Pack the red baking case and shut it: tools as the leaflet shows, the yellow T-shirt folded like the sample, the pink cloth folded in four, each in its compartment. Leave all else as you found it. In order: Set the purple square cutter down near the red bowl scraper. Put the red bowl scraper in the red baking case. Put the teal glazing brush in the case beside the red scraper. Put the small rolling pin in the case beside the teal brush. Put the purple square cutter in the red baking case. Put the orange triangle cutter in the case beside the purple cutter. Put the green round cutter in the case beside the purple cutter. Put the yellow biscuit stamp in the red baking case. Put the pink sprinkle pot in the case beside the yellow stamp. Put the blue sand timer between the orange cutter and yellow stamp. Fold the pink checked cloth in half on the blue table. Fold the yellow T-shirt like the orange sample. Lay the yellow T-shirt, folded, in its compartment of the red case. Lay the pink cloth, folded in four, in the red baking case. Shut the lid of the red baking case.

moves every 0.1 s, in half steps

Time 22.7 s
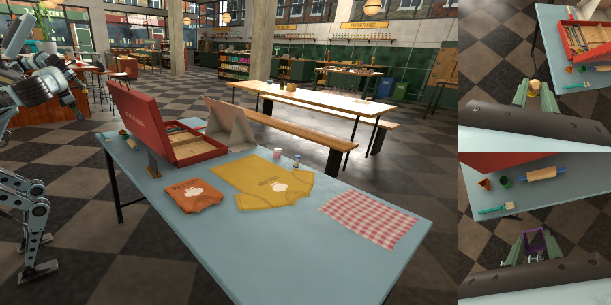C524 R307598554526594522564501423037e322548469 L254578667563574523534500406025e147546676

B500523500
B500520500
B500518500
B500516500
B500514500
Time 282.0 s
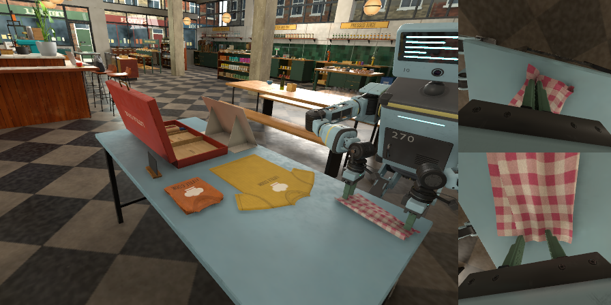C524 R635646466500600500423500436043e612584538 L670648418499600500423500436003e740577390

R500506500
R498506501
R500506500
R500506500
R500508500
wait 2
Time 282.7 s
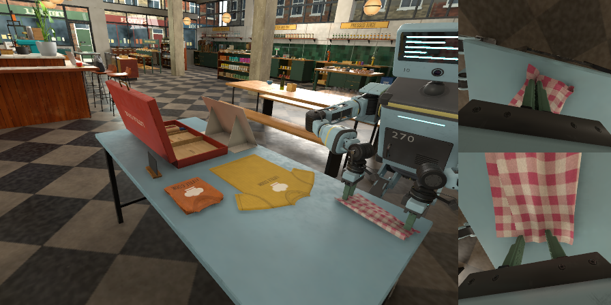C524 R635647466500600500423500436043e613585538 L670648418499600500423499436003e740577390

R500506500500500500490
R500506500500500500490
hold
R500506500500500500504
R500506500500500500497
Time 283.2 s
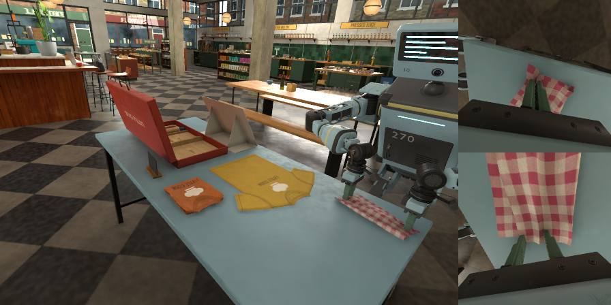C524 R635647465500600500423500436036e612585538 L670648418499600500423499436003e740577390

hold
hold
hold
R498506501500500500494
hold
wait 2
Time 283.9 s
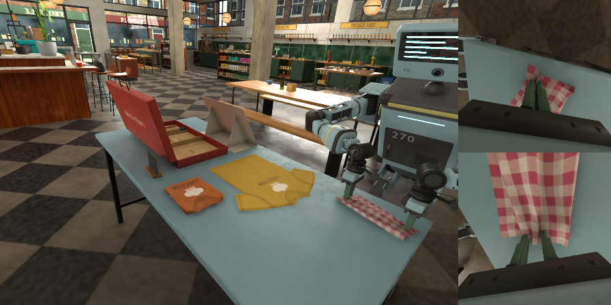C524 R635647465500600500423500436024e612585538 L670648418499600500423499436003e740577390

R500508500501500502495
hold
R501506502
hold
R498506501500500500494
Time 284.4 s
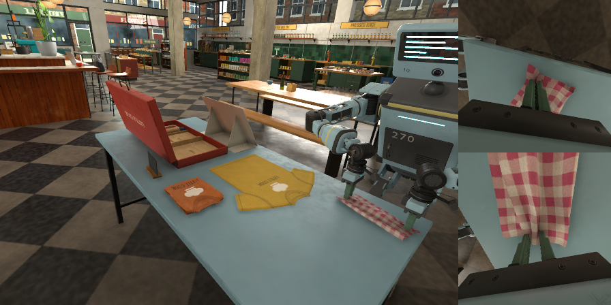C524 R635647465500600500424500436014e613585538 L670648418499600500423500436003e740577390

hold
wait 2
R500508500500500500496
hold
R501506502
hold
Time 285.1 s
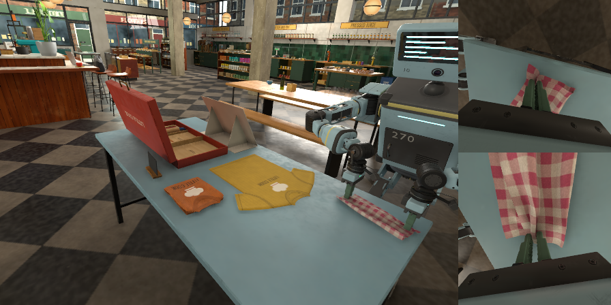C524 R635647465500600499424499435011e612585538 L670648418499600500423499436003e740577390

R500506500502500499496
hold
R501508502500500500504
hold
R501506502502500499495
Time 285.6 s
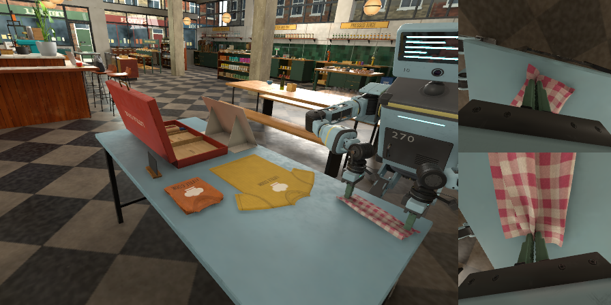C524 R635647465500600499424499436006e612585538 L670648418499600500423499436003e740577390

hold
hold
R501506502500500500500
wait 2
R500508500
hold
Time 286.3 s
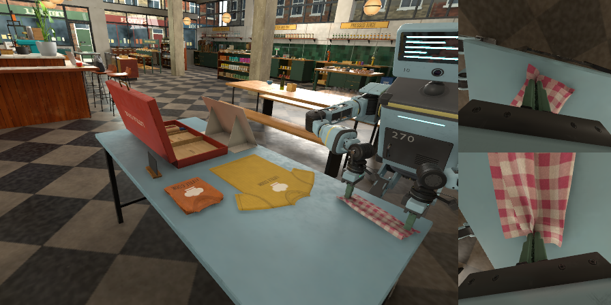C524 R635647465500600500424500436002e613585538 L670648418499600500423499436003e740577390

hold
R497500499 L497494499
R495492498 L496486497
R491478496 L493474495
R488470495 L491468496
R488466495500502500500 L489466496501500497500
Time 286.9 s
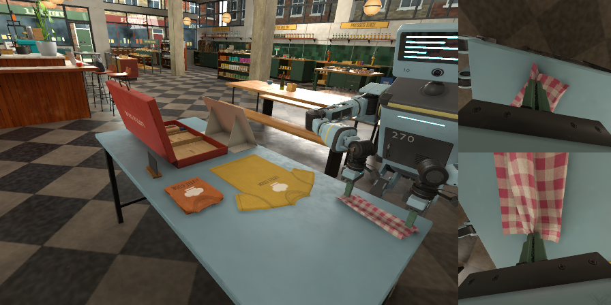C524 R633643464500600500424500435002e612583538 L668643417499600500423500436003e739575389

R487466493 L491466496
R487468493 L491468496
R488470495 L491468496
R491474496 L492474497
R494484496 L494484496
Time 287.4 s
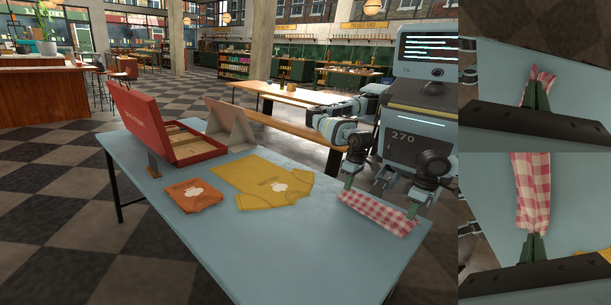C524 R630635463500600500423500436002e612579537 L666634416501600500423501436003e738571390

R497492499 L498492496
hold
R500500500
hold
hold
R499508498 L498508501
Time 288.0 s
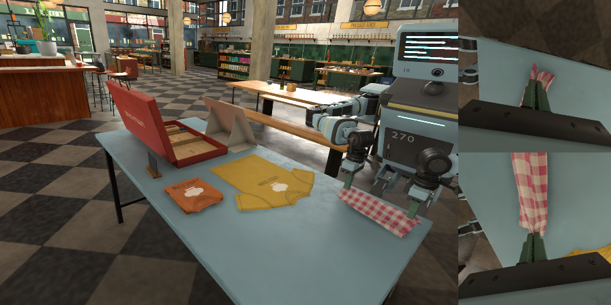C524 R630634463500600500423500436002e612578537 L666633416501600500423501436003e738571390

R498516496 L497514499
R496524497 L496522497
R496528496 L496526496
R495530494 L496528496498500501500
R492528493 L493526495
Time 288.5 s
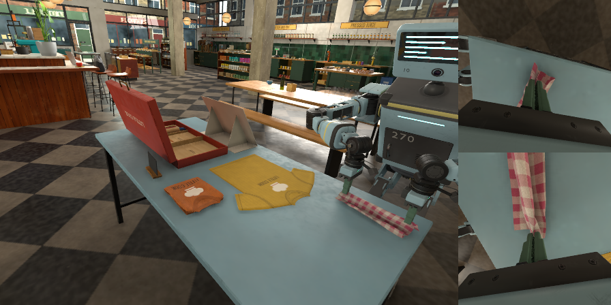C524 R629639462500600500423500436002e612582536 L665639415501600500423501436003e737574390

R492528493 L493526495
R489528492501500502500e504504491 L493524495
R492522493 L494520496501500502500
R494514496 L496514497
R497508499
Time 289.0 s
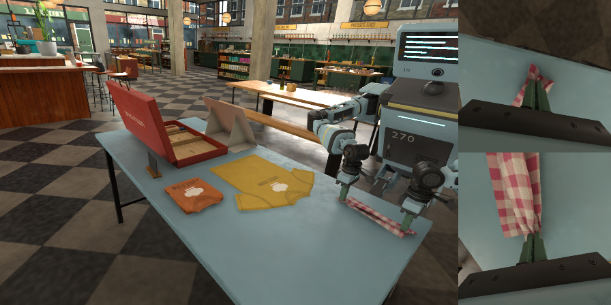C524 R627646460500600500423500436002e614583534 L663645414500600500423500436003e736577391

L499502498
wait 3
R500502500
R500504500
hold
hold
R500504500
R500504500500500500510
R500504500502500499507
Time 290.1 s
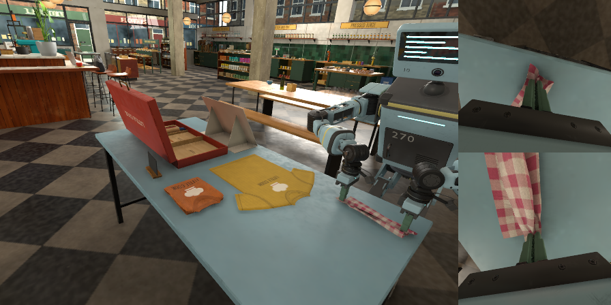C524 R627647460500600500423500436009e614584534 L663645414499600500423500436003e736577391

hold
R500502500500500500497
hold
R500502500
R500500500500500500509
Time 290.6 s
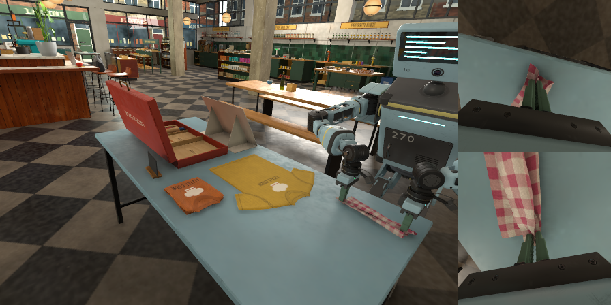C524 R627647460500600501423500436009e614584534 L663645414500600500423500436003e736577391

R500502500
hold
hold
R500504500
hold
hold
hold
hold
hold
R500506500
hold
R500504500
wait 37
R500504500500498500507
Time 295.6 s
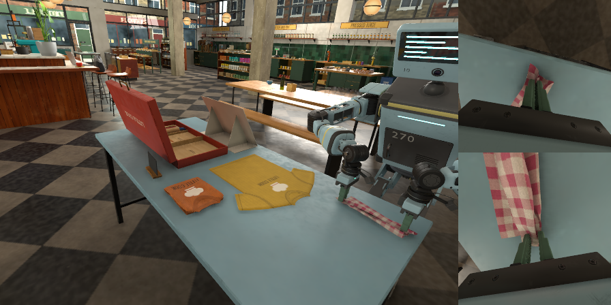C524 R627647460500600501423500436016e614584534 L663645414499600500423500436003e736577391

hold
R500504500500500500500
hold
R503500501500500500508
hold
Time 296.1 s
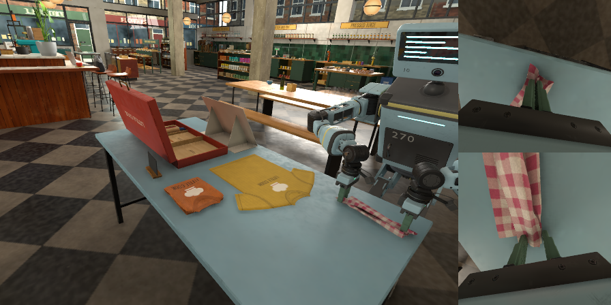C524 R627647460500600501423500436031e614584534 L663645414500600500423500436003e736577391

R500502500500500500508
hold
R500504500500500500508
R500506500
hold
hold
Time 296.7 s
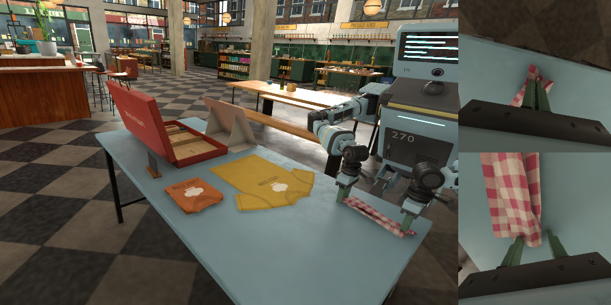C524 R627647460500600501423501436047e614584534 L663645414499600500423500436003e736577391

R500492500
R499482503500500500495
R501474506
R504474509498500501491
R508480512
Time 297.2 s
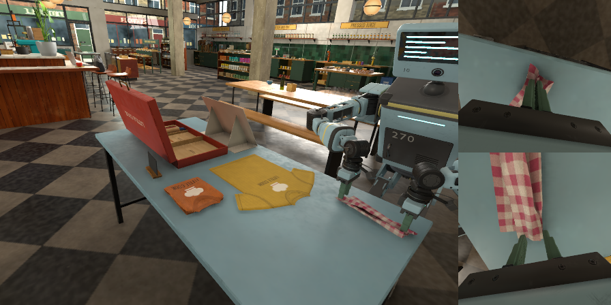C524 R627642461500600500423500436033e613582535 L663645414500600500423500436003e736577391

R509490513
R506496508
R502500504
hold
hold
R506500504499500498489
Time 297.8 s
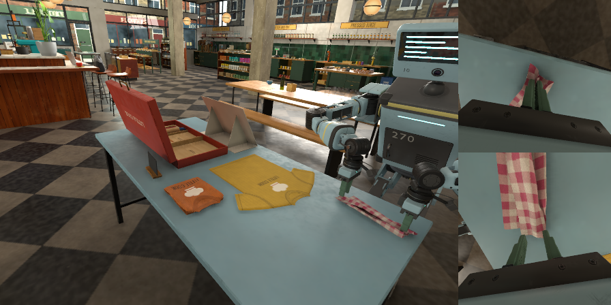C524 R629641463500600500423500436032e612582537 L663645414500600500423500436003e736577391

R512500510499500498473
R513502513
R514506511502500499490
R511510508
R509514504500500500500
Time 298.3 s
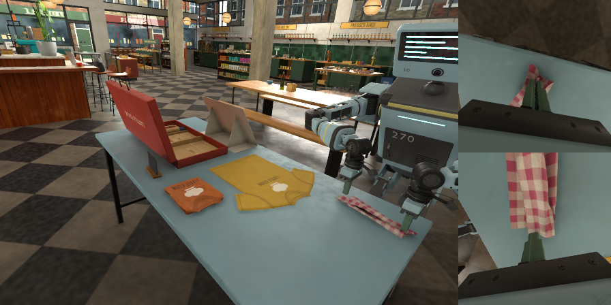C524 R632643465501600500423501436000e612583539 L663645414500600500423500436003e736577391

R504516503
R501514502
R501508502
hold
R500500500
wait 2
R500502500
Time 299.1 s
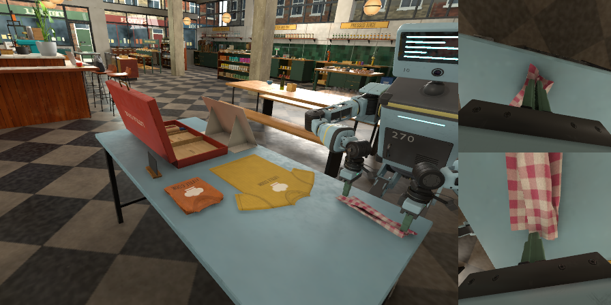C524 R632645466501600500423500436000e612584539 L663645414500600500423500436003e736577391

R500504500
R500506500
hold
R500504500
R500504500
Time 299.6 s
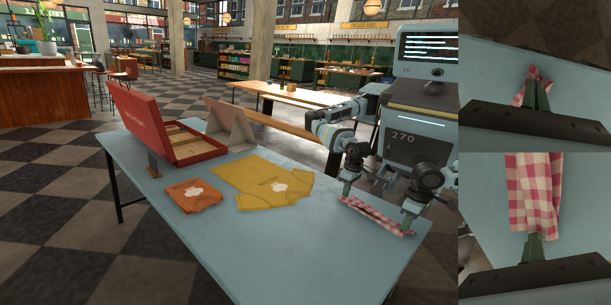C524 R632646466501600500423500436000e612585539 L663645414500600500423500436003e736577391

R500506500
hold
R500504500
R502504499
R506506504
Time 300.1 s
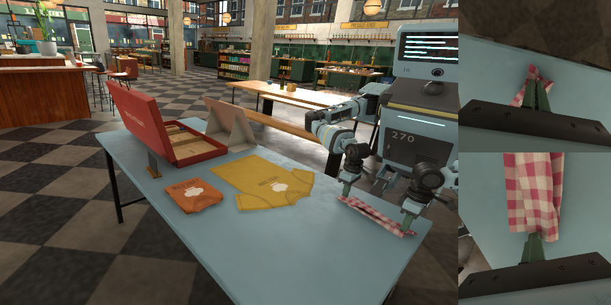C524 R632647466501600500423500436000e612585539 L663645414500600500423500436003e736577391

R511506508
R512506510
R512506510
R513506512
R513504512
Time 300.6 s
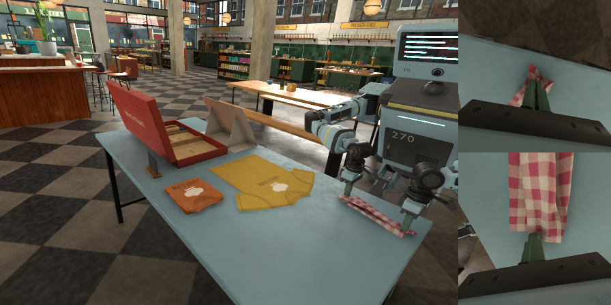C524 R635647467500600499423500436000e612586540 L663645414499600500423500436003e736577391

R513506512
R510506511
R511506513
R513504512
R513506512
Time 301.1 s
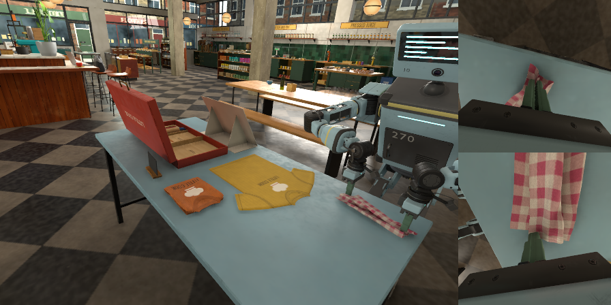C524 R638647470500600499423500436000e612586542 L663645414499600500423500436003e736577391

R512506510
hold
hold
hold
L501504497
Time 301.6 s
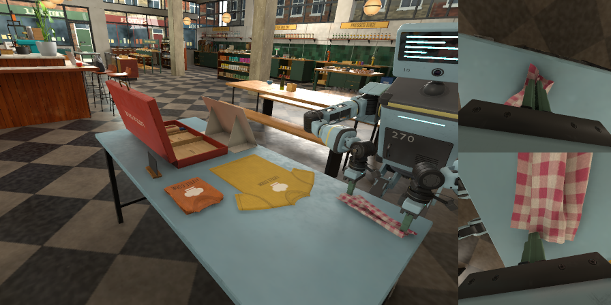C524 R640647471500600499423500436000e612587542 L663645414499600500423500436003e736577391

L501508497
L501508497499500498500
L499508498
hold
L501504497500500500537
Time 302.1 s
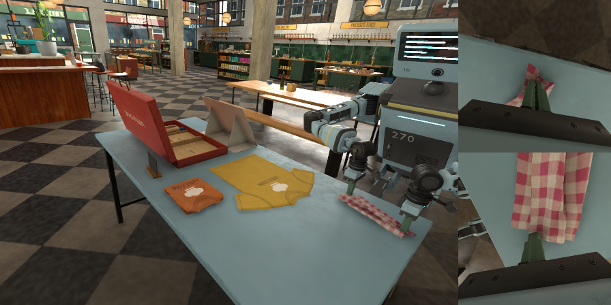C524 R640647471500600499423500436000e612587542 L663647414500600500423500436003e735578392

L501504497
L500504500
hold
hold
hold
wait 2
